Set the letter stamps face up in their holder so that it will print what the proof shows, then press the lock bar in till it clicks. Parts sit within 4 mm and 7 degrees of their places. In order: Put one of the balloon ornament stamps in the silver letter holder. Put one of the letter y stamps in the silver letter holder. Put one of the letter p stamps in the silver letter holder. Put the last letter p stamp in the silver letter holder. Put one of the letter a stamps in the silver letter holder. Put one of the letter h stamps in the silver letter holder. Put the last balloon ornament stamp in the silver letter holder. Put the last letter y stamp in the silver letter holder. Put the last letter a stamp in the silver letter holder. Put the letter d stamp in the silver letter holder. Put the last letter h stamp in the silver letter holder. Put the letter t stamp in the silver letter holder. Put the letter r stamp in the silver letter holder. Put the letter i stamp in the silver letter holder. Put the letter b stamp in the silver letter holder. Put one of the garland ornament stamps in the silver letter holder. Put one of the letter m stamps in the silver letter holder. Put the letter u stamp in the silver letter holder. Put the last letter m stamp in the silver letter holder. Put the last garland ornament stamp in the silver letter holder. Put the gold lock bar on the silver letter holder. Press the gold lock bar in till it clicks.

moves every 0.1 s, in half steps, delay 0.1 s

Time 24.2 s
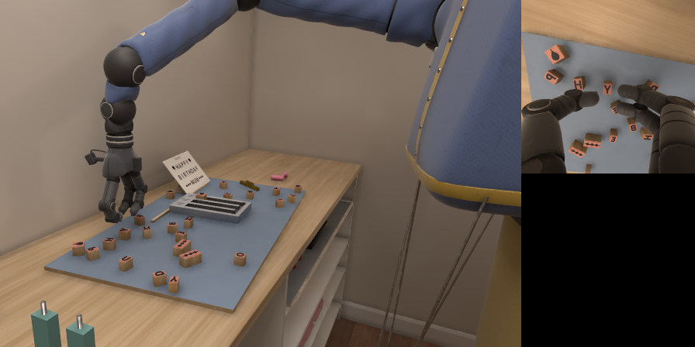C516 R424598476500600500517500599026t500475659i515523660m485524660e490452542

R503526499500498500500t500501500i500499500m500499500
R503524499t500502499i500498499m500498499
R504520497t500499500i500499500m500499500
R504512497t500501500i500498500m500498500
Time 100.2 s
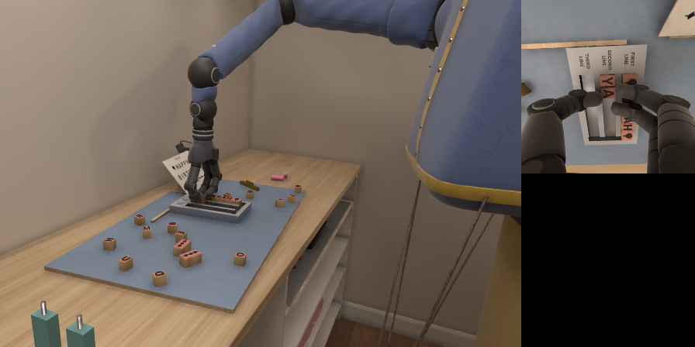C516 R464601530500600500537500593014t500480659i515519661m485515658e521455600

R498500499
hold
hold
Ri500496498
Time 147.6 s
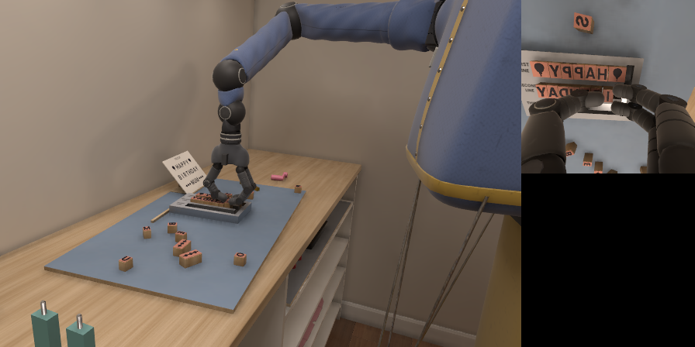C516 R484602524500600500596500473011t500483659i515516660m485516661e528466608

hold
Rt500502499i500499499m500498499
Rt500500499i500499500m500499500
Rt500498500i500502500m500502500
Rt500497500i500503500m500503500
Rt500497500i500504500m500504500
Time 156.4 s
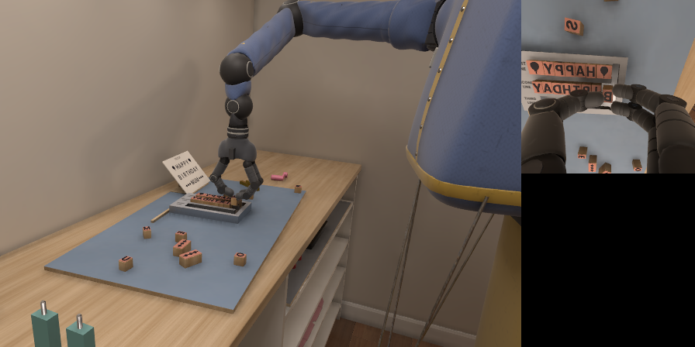C516 R490598522500600500596500472011t500482659i515515660m485515660e530463610

R501512498
R501512498
R501510498
R498504499
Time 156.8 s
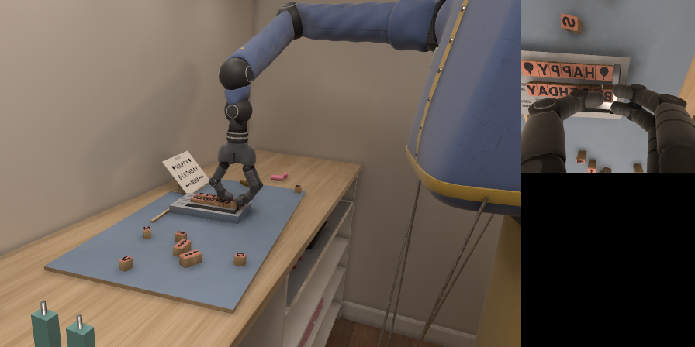C516 R489601522500600500596500472011t500482659i515515660m485515660e529466609

R496500498
hold
R501498498
hold
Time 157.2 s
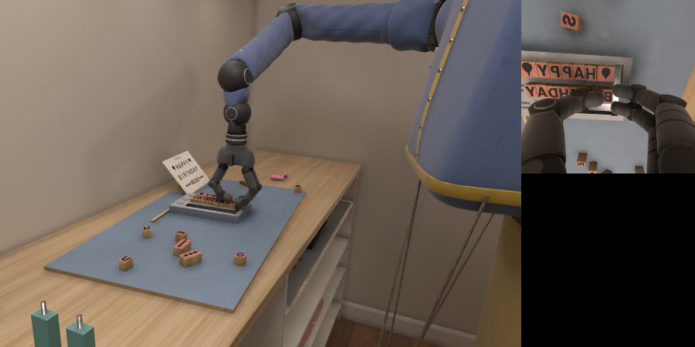C516 R489602523500600500596500472011t500482659i515515660m485515660e529466609

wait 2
Rt500502499i500499499m500498499
Rt500500501i500499500m500499500
Rt500498500i500502500m500502500
Rt500497500i500503500m500503500
Rt500495500i500505500m500505500
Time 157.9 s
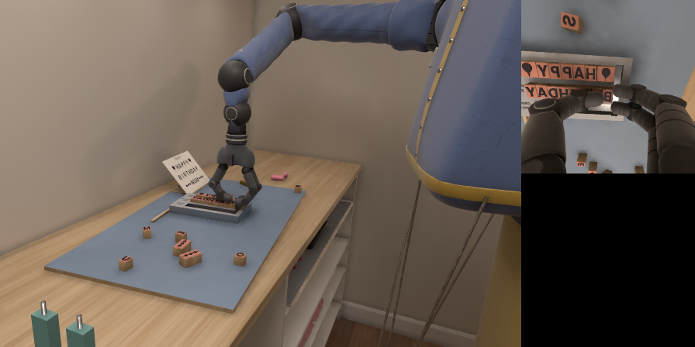C516 R489602523500600500596500472011t500482659i515515660m485515660e529466609

Rt500491500i500510500m500510500
Rt500485501i500515500m500515500
Rt500485501
Rt500488502
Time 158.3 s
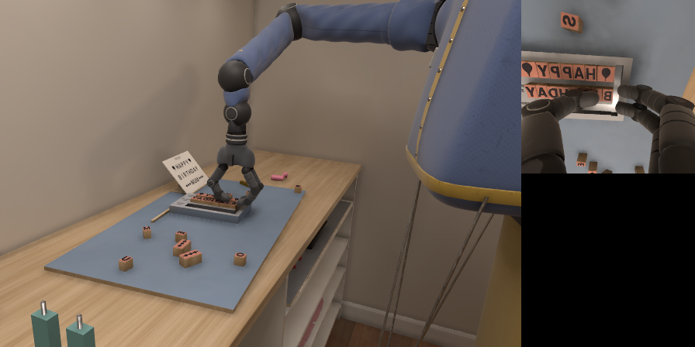C516 R489602523500600500596500472031t500472659i515526660m485525660e529466609

Rt500492501
R501494498
R501482498t500497500
R499466486500496500500t500502499
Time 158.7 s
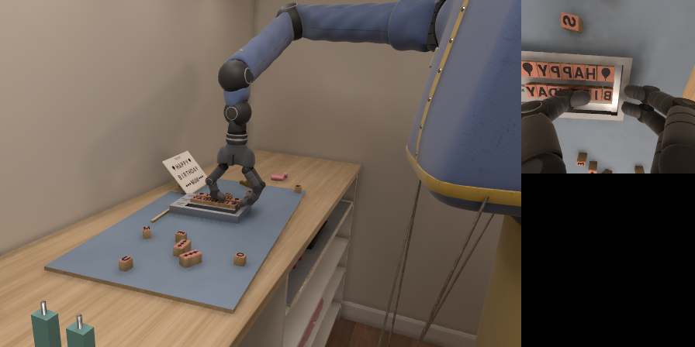C516 R489601523500600500596500472050t500461660i515533660m485533660e529466609

R495450468502492501500t500505499e484468482
R486448438502480501500t500505499e464464462
R477454404500464500500e441470436
R472466383501452498500e423478411
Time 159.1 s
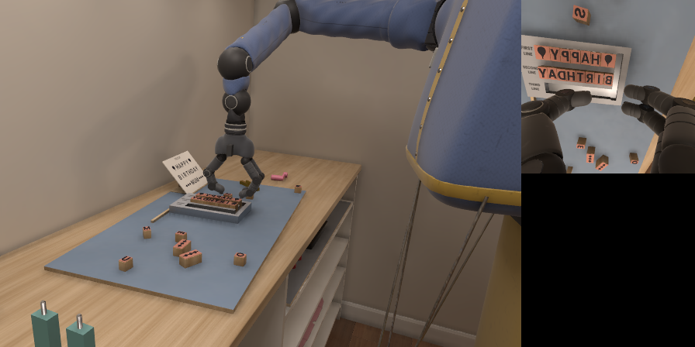C516 R487593516499600500598501480047t500464659i515533660m485533660e525460605

R469478376501448498500t500501500e422482401
R466486373500446500500e426488397
R469492372499446502500e431496392
R469500372499446502500e436500388
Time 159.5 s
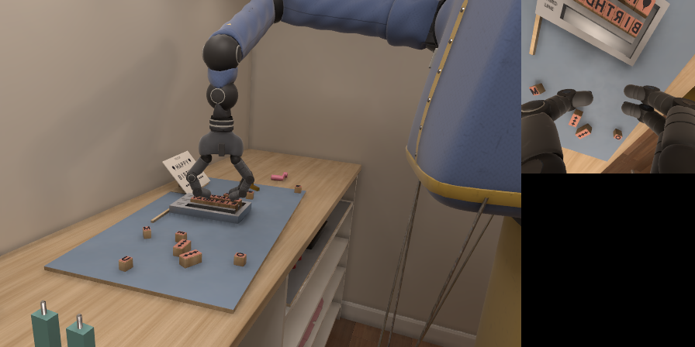C516 R480588490500600500598500518045t500466659i515533660m485533660e508455582

R469508372499446502500
R470514379499450502500
R473520390499456502500
R479528413499470502500
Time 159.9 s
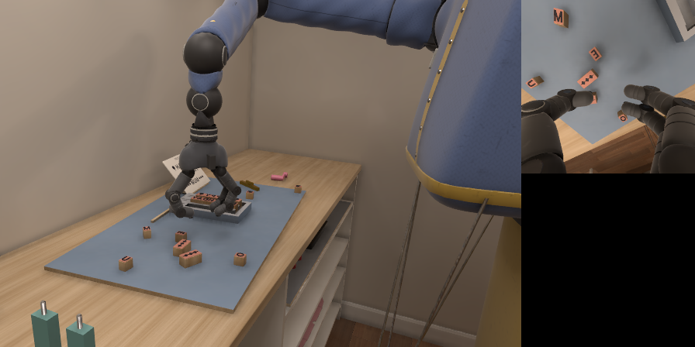C516 R473589463500600501583500556045t500466659i515533660m485533660e494456556

R487532441499486502500
R494528469499496502500
R499516488e495514488
R502508496e498504495
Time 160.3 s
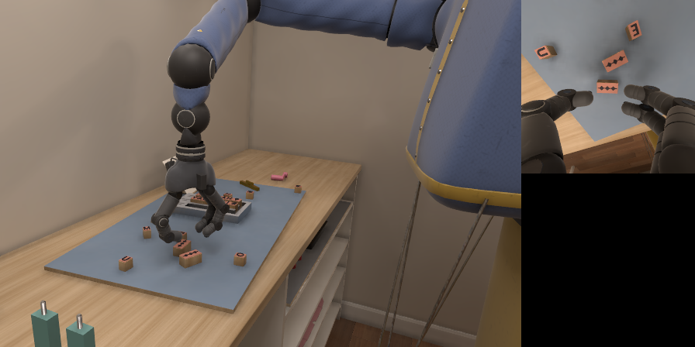C516 R469596449500600501574499567045t500466659i515533660m485533660e489461543

Re500502500
hold
hold
R501498498
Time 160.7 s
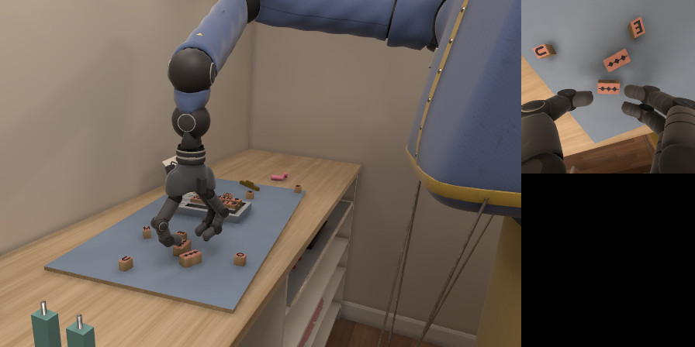C516 R469597448500600500574500567045t500466659i515533660m485533660e489461542

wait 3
R503506499500498500500
R503516499
R504524500500498500500
R504526500
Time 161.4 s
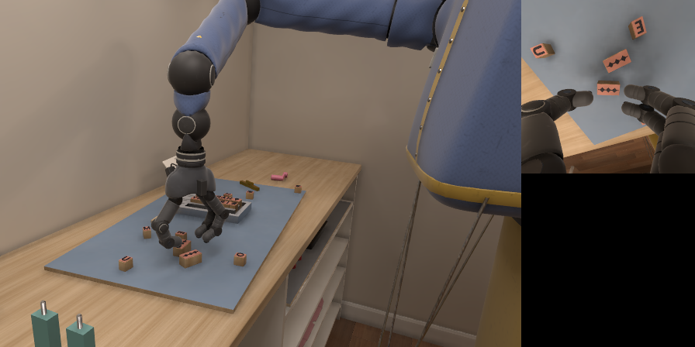C516 R469599449500600500573500568045t500466659i515533660m485533660e489462542

R504524497
R502520496
R502512496
R501506498
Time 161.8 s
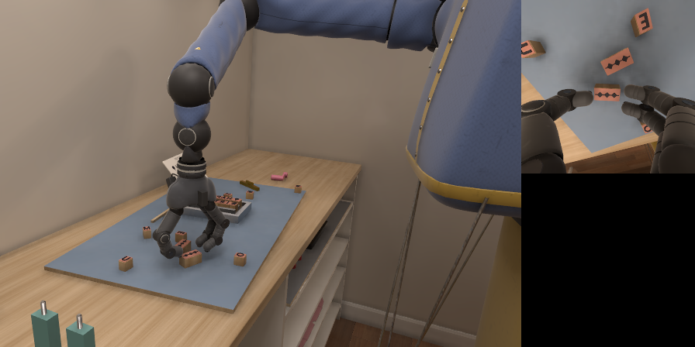C516 R470605449500600500573500568045t500466659i515533660m485533660e488466542

hold
hold
hold
Rt500507500i500495500m500495500
hold
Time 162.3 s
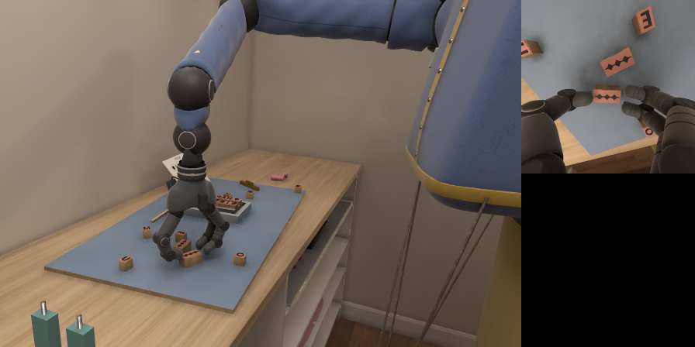C516 R470606449500600500573500568045t500466659i515533660m485533660e488467542

Ri500495500m500495500
Rt500499500i500499500m500499500
Rt500501499i500499499m500498499
Rt500502498i500498499m500498499
R501492498
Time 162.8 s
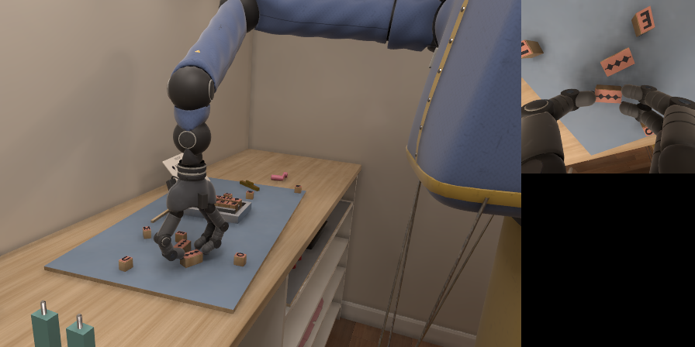C516 R470606449500600500573500568037t500470659i515529660m485529660e488467542

R502482496t500503498i500497499m500497499
R501464503t500504499
R500446513500504500500
R498438542501516498500
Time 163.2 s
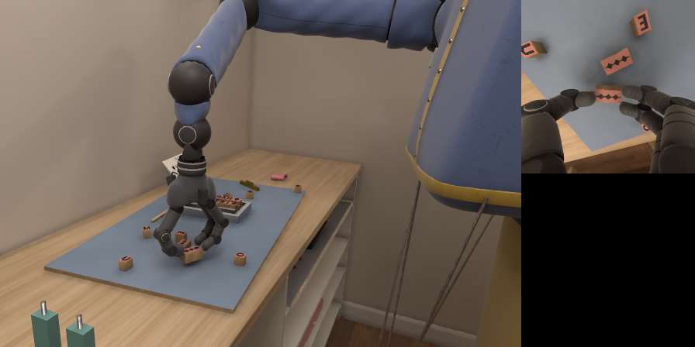C516 R469602449499600500573500568037t500470658i515529660m485529660e489464543

R491444579501534498500e528466574
R488458607500548500500e539480601
R484468621500556500500e547488610
R486482622501556498500
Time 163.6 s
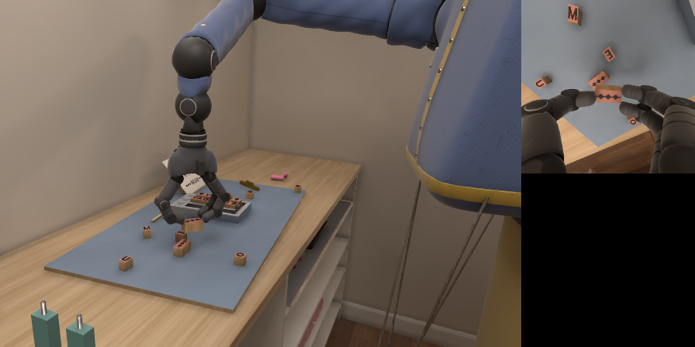C516 R467591465499600500587501549037t500470659i515529660m485529660e495457559

R484490623501558498500
R484496623500558500500
R485502624500556500500e555512587
R485508619503554499500e553512579
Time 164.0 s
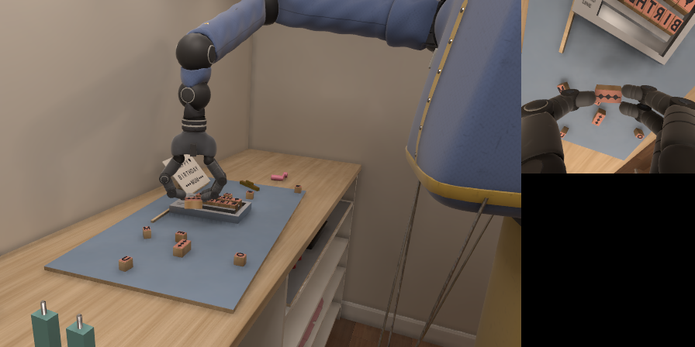C516 R464588493500600499600500508037t500470659i515529660m485529660e507458582

R486514606503546499500e545520563
R491522584502532501500e539522553
R493522560502516501500e527516535
R498520533e512514516
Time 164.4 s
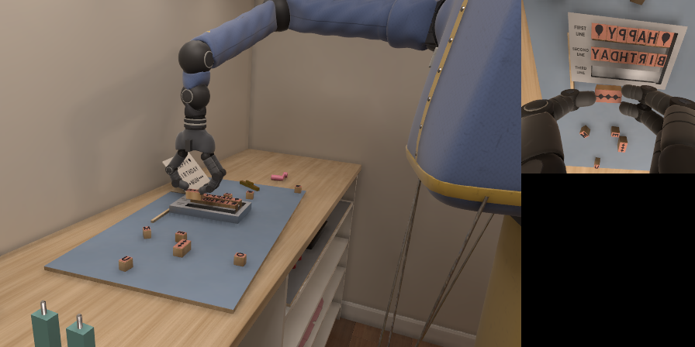C516 R461592516500600500597500474037t500470659i515529660m485529660e518461597

R501514512e503512504
R500504500500500500500
hold
hold
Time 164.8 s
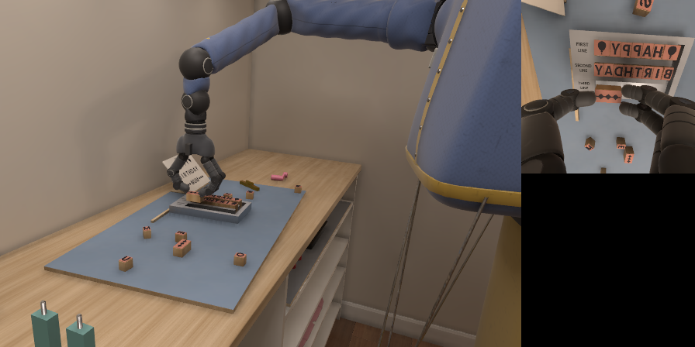C516 R460595521500600500596500472037t500470659i515529660m485529660e519463599

hold
hold
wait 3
R498500499
R497502501
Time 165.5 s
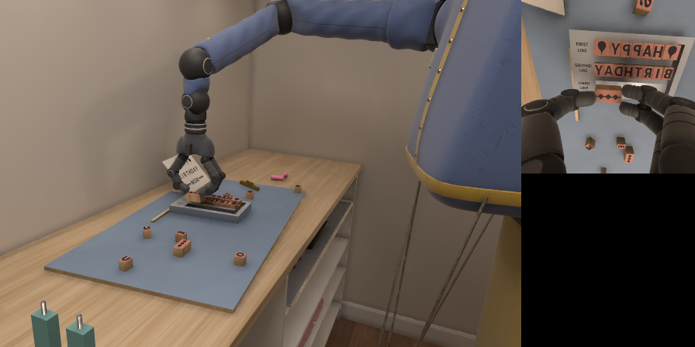C516 R460596521500600500596500472037t500470659i515529660m485529660e519463599

R500506500
R500510500
R501512498
R501512498
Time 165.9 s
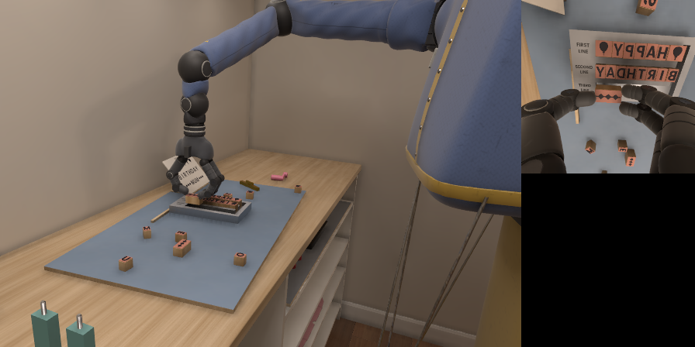C516 R459598522500600500596500472037t500470659i515529660m485529660e519464599

R501512498
R501514498
R501512498
R498508499
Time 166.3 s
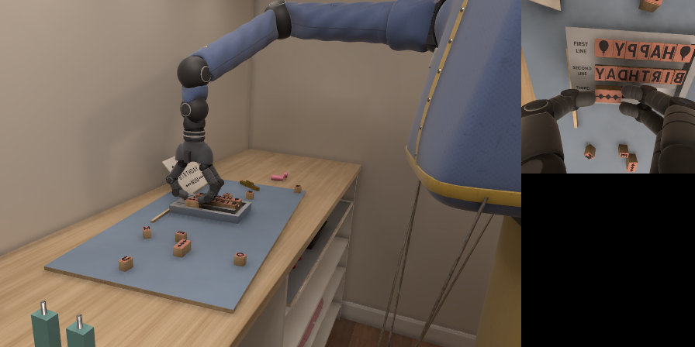C516 R459601522500600500596500472037t500470659i515529660m485529660e518466598

hold
R498500499
hold
hold
Rt500503498i500497499m500497499
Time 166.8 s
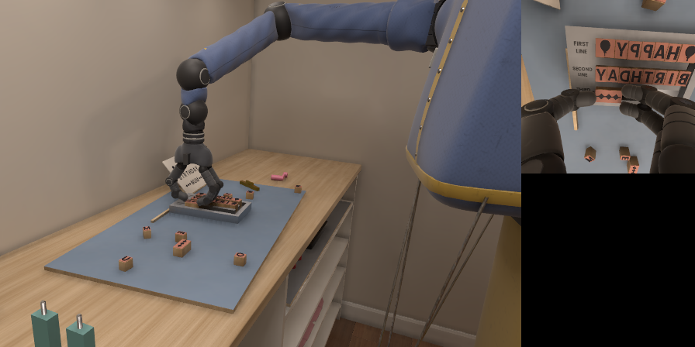C516 R459602522500600500596500472037t500470659i515529660m485529660e518467598

Rt500501500i500499500m500499500
Rt500499500i500501500m500501500
Rt500497500i500502500m500502500
Rt500496500i500504500m500503500
Ri500503500m500503500
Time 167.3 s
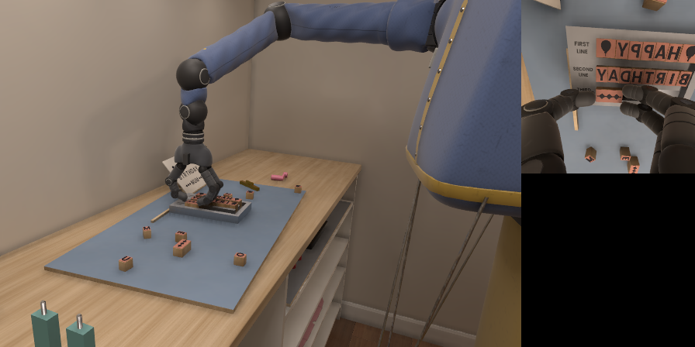C516 R459603522500600500596500472040t500469659i515531660m485531660e518467598

Rt500498500m500501500
hold
R502494496t500499500
R502486496
R500472496502498501500
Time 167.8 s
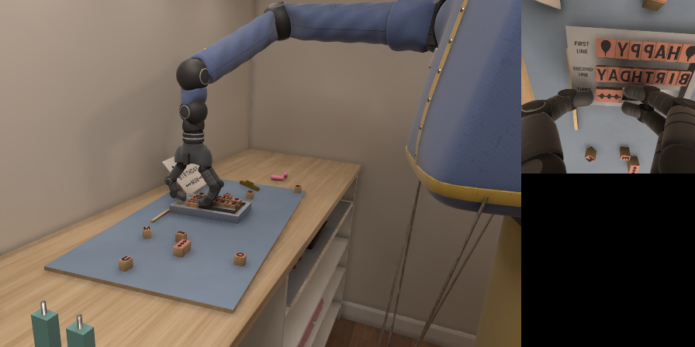C516 R459602522500600500596500472044t500466659i515533661m485533660e518467598

R493454483502492501500
R484440462500484500500e482464474
R466444429500468500500e461462447
R451458401500452500500e442470418
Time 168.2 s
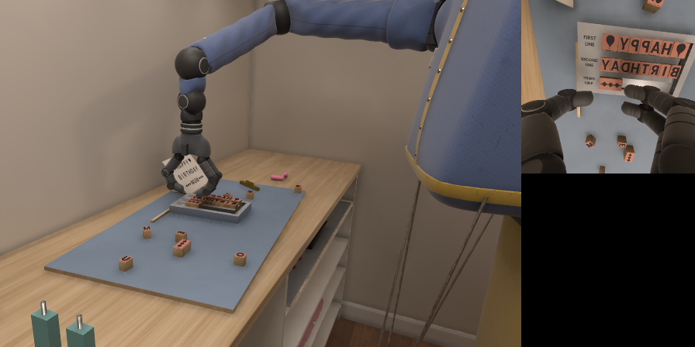C516 R457594518500600500598500478045t500466659i515533661m485533660e517461596

R441476382500446500500e431482397
R441494382502446501500
R445512391502448501500
R456524406500456500500
